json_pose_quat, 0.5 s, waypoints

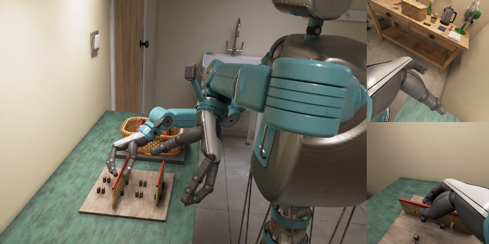R 554 61 83, -1 71 -71, 100 1 0, 15, tips 16 32 125, 21 61 126, 4 62 125. L 370 380 298, 72 31 -62, 62 -69 38, 96, tips 15 12 123, 21 -106 124, 4 -106 125. Base. Camera 325 898 623, 5 -92 -39, -99 -8 7
{"right": {"position": [0.554, 0.061, 0.083], "rotation": [0.273, -0.649, -0.658, -0.268], "gripper": 0.015, "thumb": [0.016, 0.032, 0.125], "index": [0.021, 0.061, 0.126], "middle": [0.004, 0.062, 0.125]}, "left": {"position": [0.370, 0.380, 0.298], "rotation": [0.022, 0.809, 0.393, 0.436], "gripper": 0.096, "thumb": [0.015, 0.012, 0.123], "index": [0.021, -0.106, 0.124], "middle": [0.004, -0.106, 0.125]}, "base": [0.000, 0.000, 0.000]}

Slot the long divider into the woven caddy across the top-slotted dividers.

{"right": {"position": [0.554, 0.066, 0.070], "rotation": [0.272, -0.652, -0.655, -0.268], "gripper": 0.000, "thumb": [0.015, 0.038, 0.125], "index": [0.021, 0.053, 0.125], "middle": [0.004, 0.053, 0.125]}}
